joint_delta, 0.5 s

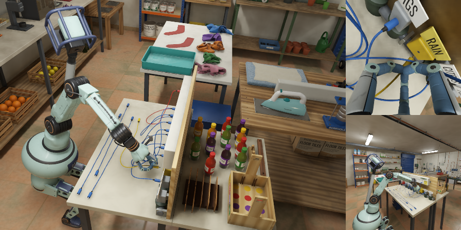R joints 32 13 86 42 45 13, 604 -225 79, 60 8 -80, 34 -92 16, 0, tips 0 -8 133, 5 3 129, -7 7 134. Torso joints 30. Base. Camera 792 -1214 1165, -9 79 -60, 98 17 8

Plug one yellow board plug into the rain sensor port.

R499503499502496500499t500513491i489493492m517487484 B500500500
